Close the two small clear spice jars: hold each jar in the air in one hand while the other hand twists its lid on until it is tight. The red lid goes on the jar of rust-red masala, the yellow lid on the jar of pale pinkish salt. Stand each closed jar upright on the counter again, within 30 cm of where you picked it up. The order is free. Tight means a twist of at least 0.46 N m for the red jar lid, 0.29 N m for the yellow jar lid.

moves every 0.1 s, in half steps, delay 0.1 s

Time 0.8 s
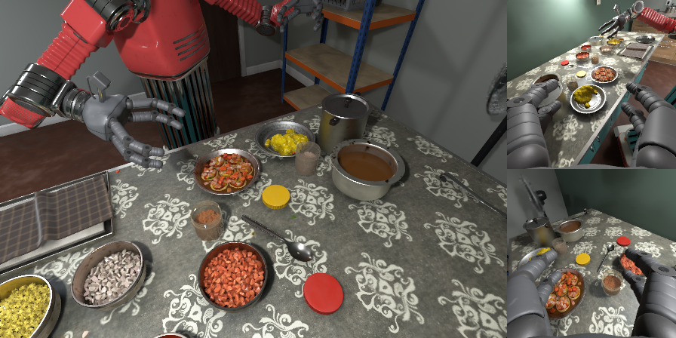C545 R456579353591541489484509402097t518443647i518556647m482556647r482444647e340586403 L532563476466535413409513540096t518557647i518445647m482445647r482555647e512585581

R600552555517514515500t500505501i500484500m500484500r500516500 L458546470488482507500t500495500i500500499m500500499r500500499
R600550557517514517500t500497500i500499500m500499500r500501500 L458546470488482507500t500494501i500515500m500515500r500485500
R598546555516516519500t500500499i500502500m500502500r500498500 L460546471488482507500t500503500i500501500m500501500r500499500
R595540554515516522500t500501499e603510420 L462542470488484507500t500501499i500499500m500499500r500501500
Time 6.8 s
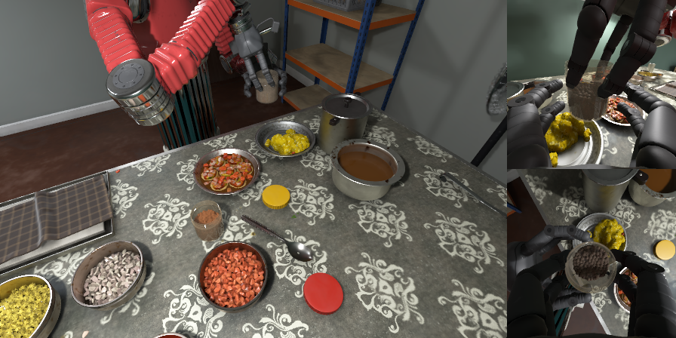C545 R505586429537593499498499400049t519467646i518532646m482531646r482467646e442560365 L505594432498500400400501502083t518550647i518450647m482450647r482550647e470620560

hold
hold
hold
L503498501t500498500i500502500m500502500r500498500
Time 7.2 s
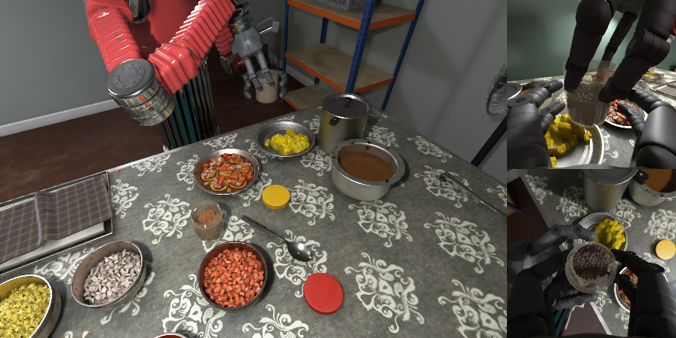C545 R505586429537593499498500400049t519467646i518532646m482531646r482467646e443560365 L505594430499500400400500501083t518550647i518450647m482450647r482550647e470620558

L505498502t500495500i500505500m500505500r500495500
Lt500492500i500509500m500509500r500491500
Lt500490500i500510500m500510500r500490500
R498498501 Lt500492500i500511500m500511500r500489500
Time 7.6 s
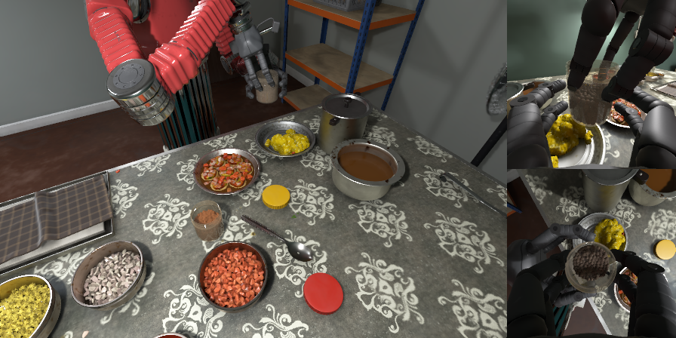C545 R505586429537593499498500400049t519467646i518532646m482531646r482467646e443560365 L506594431499500400400500501071t518543647i518457647m482457647r482543647e470620558

Lt500493500i500511500m500511500r500489500
Lt500499500i500501500m500501500r500497500
Lt500486497i500521496m500521496r500480496
Lt500472492i500540487m500540487r500461487
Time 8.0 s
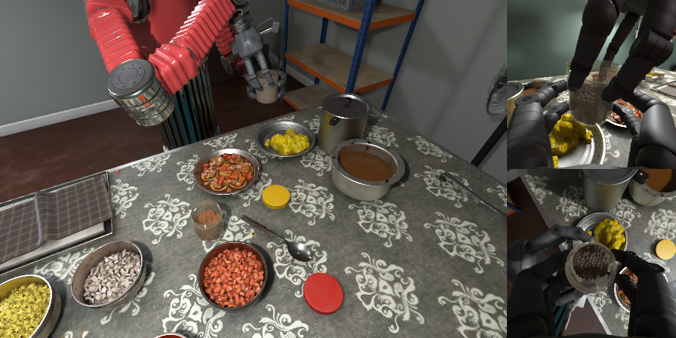C545 R505586429537593499498500400049t519467646i518532646m482531646r482467646e443560365 L506594431499500400400500501062t518539647i518461647m482461647r482538647e470620558

Lt500462487i500552477m500552477r500449477
R498496501500498500500i501451476m501452476r501549476 Lt500462487i500552477m500552477r500449477
L498496501
Ri501451476m501452476r501549476
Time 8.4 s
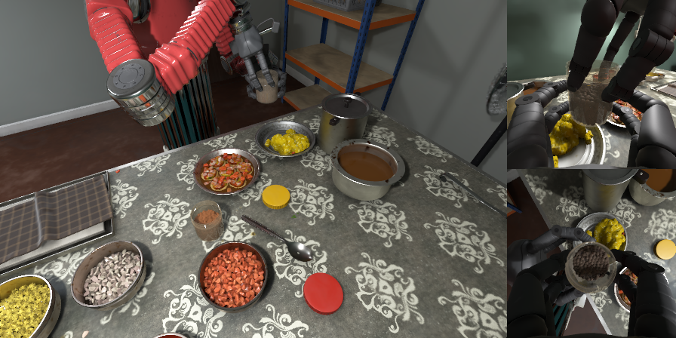C545 R505586429537593499498500400049t520467646i518532646m482531646r482467646e443560365 L506594431499500400400501501058t518536646i518463646m482463646r482536646e470620558

Ri501451476m501452476r501549476 Lt500463486
Ri501451477m501452476r501549476
Ri501451477m501452476r501549476
Ri501451477m501452476r501549476
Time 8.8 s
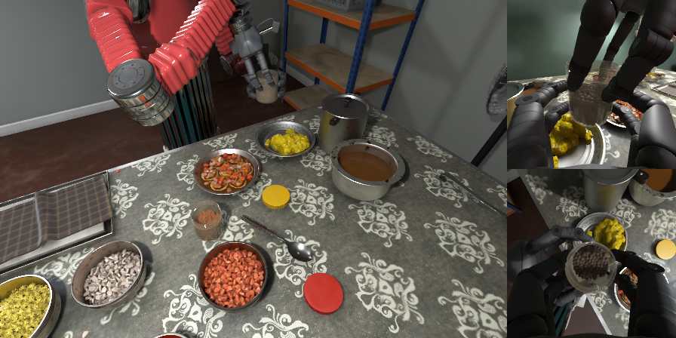C545 R505586429537593499498500400049t520467646i518532646m482531646r482467646e443560365 L506594431499500400400501501058t518536646i518463646m482463646r482535646e470620558

Ri501451477m501452476r501549476
Ri502451477m502452476r502549476
Ri502451477m502452476r502549476
Ri502451477m502452476r502549476
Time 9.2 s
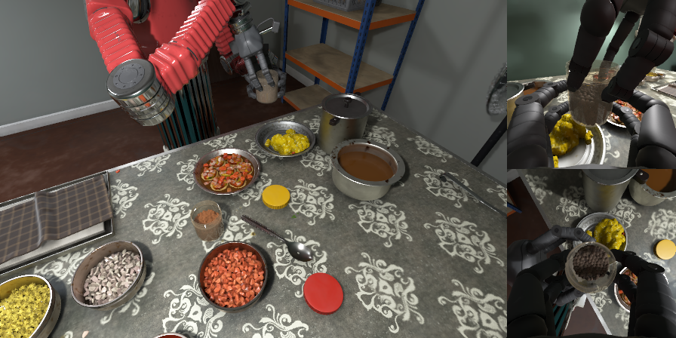C545 R505586429537593499498500400049t520467646i518532646m482531646r482467646e443560365 L506594431499500400400501501058t518536646i518463646m482463646r482535646e470620558

Ri502451477m502452476r502549476
Ri502451477m502452476r502549476
Ri502451477m502452476r502549476
Ri502451477m502452476r502549476
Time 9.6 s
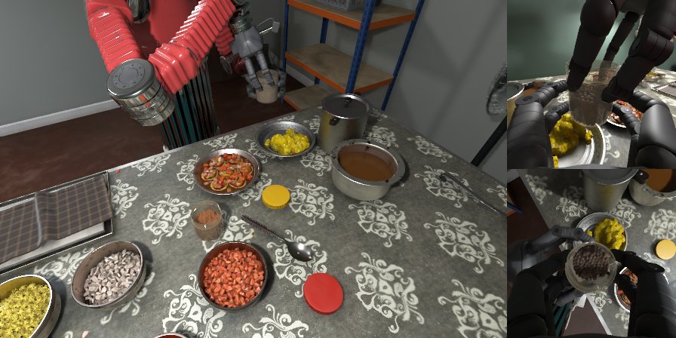C545 R505586429537593499498500400049t520467646i518532646m482531646r482467646e443560365 L506594431499500400400501501058t518536646i518463646m482463646r482535646e470620558

Ri502451477m502452476r502549476
Ri502451477m502452476r502549476
Ri502451477m502452476r502549476
Ri502451477m502452476r502549476
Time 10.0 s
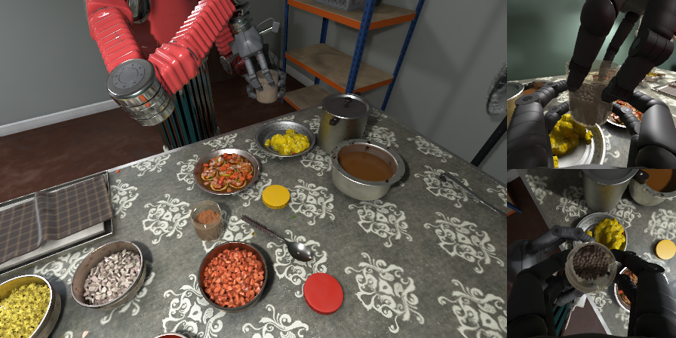C545 R505586429537593499498500400049t520467646i518532646m482531646r482467646e443560365 L506594431499500400400501501058t518536646i518463646m482463646r482535646e470620558

Ri502451477m502452476r502549476
Ri502451477m502452476r502549476
Ri502451477m502452476r502549476
Ri502451477m502452476r502549476
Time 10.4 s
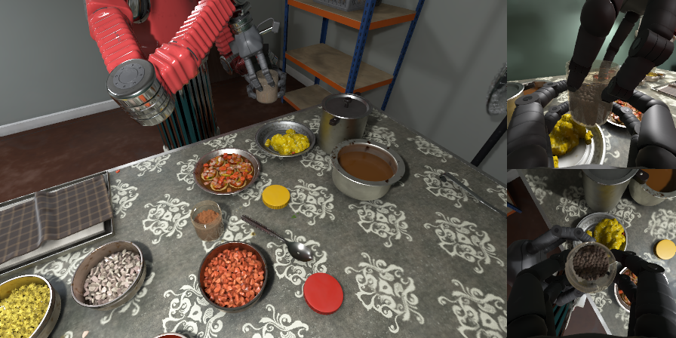C545 R505586429537593499498500400049t520467646i518532646m482531646r482467646e443560365 L506594431499500400400501501058t518536646i518463646m482463646r482535646e470620558

Ri502451477m502452476r502549476
Ri502451477m502452476r502549476
Ri502451477m502452476r502549476
Rt499532488i502453478m502454477r502547477
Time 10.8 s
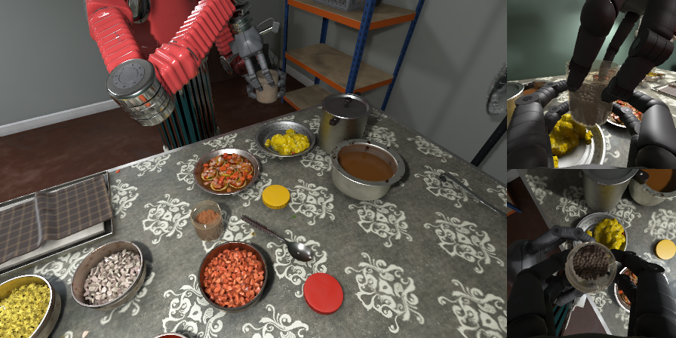C545 R505586429537593499498500400049t520467646i518532646m482531646r482467646e443560365 L506594431499500400400501501058t518536646i518463646m482463646r482535646e470620558

Rt499516496i501475493m501476493r501525493
R498496501t500499500i500500501m500500501r500500501
Rm500501500
Ri500500499r500500499
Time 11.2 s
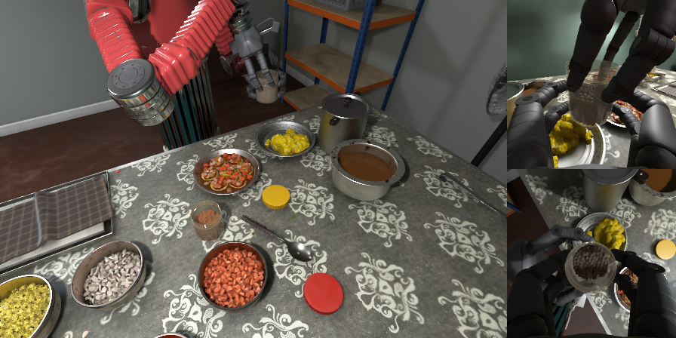C545 R505586429537593499498500400053t520465646i518534647m482533647r482465647e443560365 L506594431499500400400501501058t518536646i518463646m482463646r482535646e470620558

Rt500500499i500500499m500500499r500501499
R498496501t500499500i500500499m500501500r500500499
R498494501t500496500i500505500m500505500r500496500
R498488501t499491500i500510500m500511500r500491500
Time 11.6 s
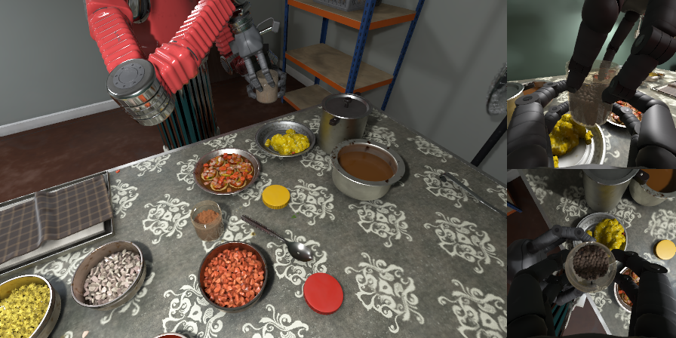C545 R505585429537593499498500400056t520463646i518535646m482534646r482464646e443560365 L506594431499500400400501501058t518536646i518463646m482463646r482535646e470620558

R494476500t499489500i500512500m500513500r500489500e503480497
R492462501t499489500i500511500m500512500r500489500e503462490
R490450485501500502500t500490500i500510500m500511500r500489500e495452487
R490438459500498506500i500508500m500508500e475438476
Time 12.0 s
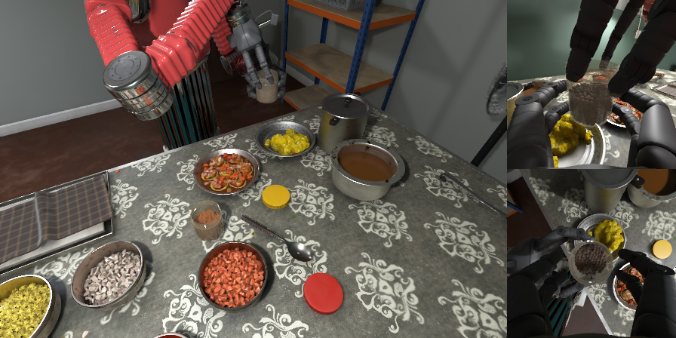C545 R504580429537593499499500400082t519450646i518548646m482548647r482452646e443556364 L506594431499500400400500501057t518536646i518463646m482463646r482535646e470620558

R495456424500498511500r500495500e451444468
R505486395499498513500e433466467
R511522383500498515500
R515536382500498515500
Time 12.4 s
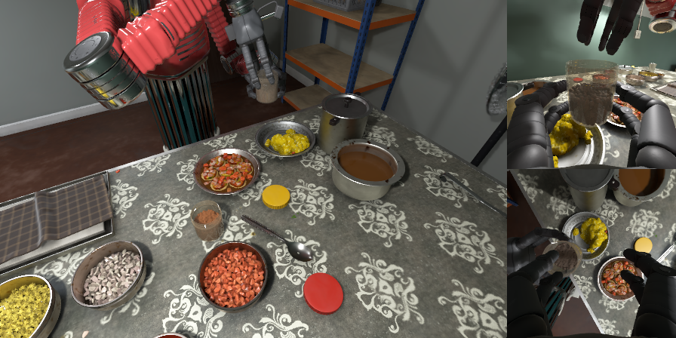C545 R504574412530596499500499400093t519445646i518554646m482554647r482445646e434546358 L506594431499500400400500501057t518536646i518463646m482463646r482535646e470620558

R515542382499498513500
R515544382498498512500
R515548382498498512500
R515552388499496513500
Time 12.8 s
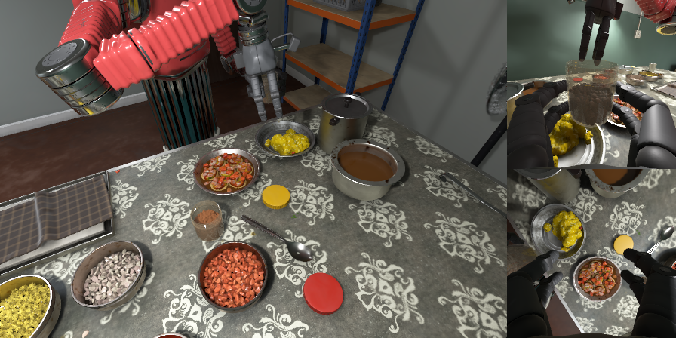C545 R507584387520598500501500400093t519445646i518555646m482554647r482445646e424548355 L506594431499500400400500501057t518536646i518463646m482463646r482535646e470620558

R515562397499496513500
R511578405497498514500
R510594423497498514500
R510606444499498513500
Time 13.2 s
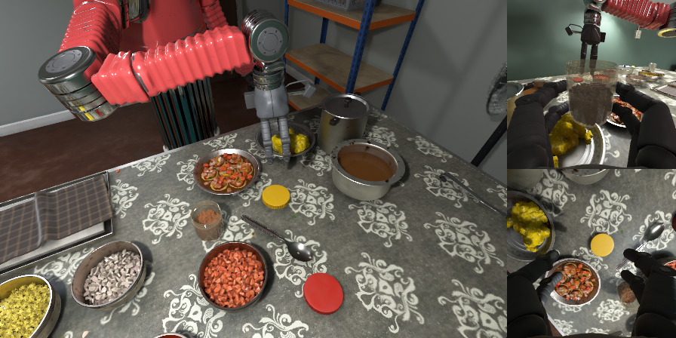C545 R509596368511599500503500400093t519445646i518555646m482554647r482445646e423550356 L506594431499500400400500501057t518536646i518463646m482463646r482535646e470620558

R507608465500498511500
R503604480499498509500
R499584492498498505500
R500562500497498503500
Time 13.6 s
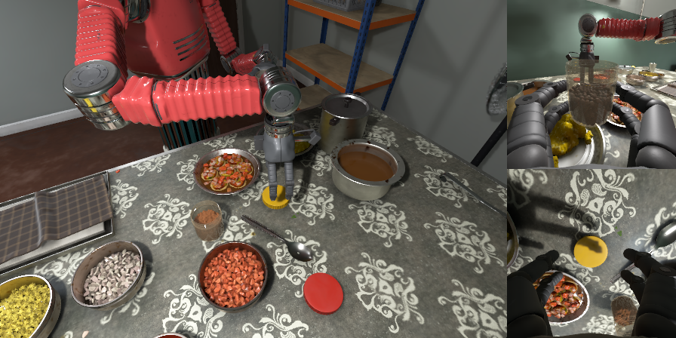C545 R511621359501600501505501400093t519445646i518555646m482554647r482445646e427557358 L506594431499500400400500501057t518536646i518463646m482463646r482535646e470620558

R501534502
R499514503500500500500
hold
hold
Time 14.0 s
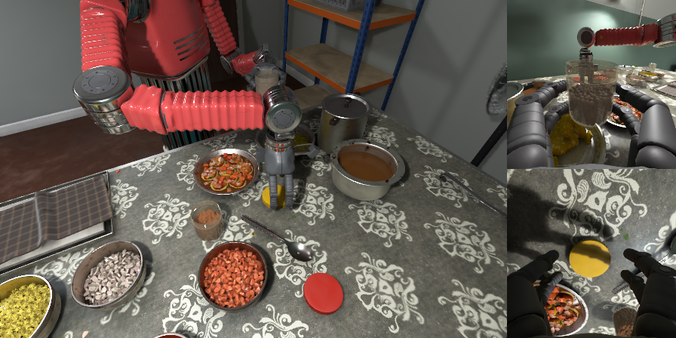C545 R511628359500600500506500400093t519445646i518555646m482554647r482445646e429561360 L506594431499500400400500501057t518536646i518463646m482463646r482535646e470620558

hold
R500496500
hold
hold
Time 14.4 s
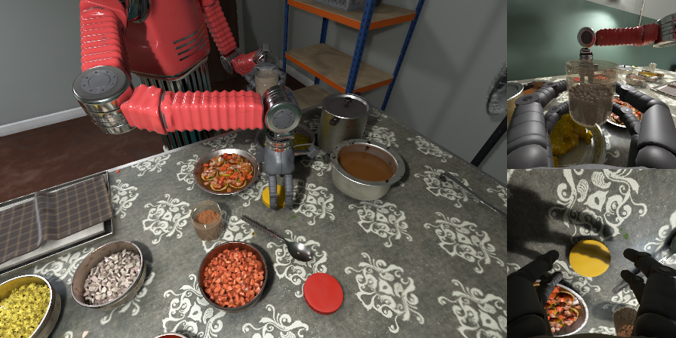C545 R511627359500600500506500400093t519445646i518555646m482554647r482445646e429561360 L506594431499500400400500501057t518536646i518462646m482463646r482535646e470620558

hold
hold
hold
hold
